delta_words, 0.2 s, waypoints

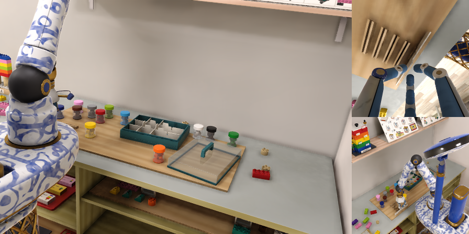R -476 548 1224, -1 100 -1, -36 -1 -93, 17, tips 0 -16 146, 14 8 146, -14 8 146. Base. Camera 625, 3 36 93, 100 -10 0

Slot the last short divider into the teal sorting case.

R left 1 down 14 near 2 tipaway 0 open 1t500500500i500500500m500500500 B500500500
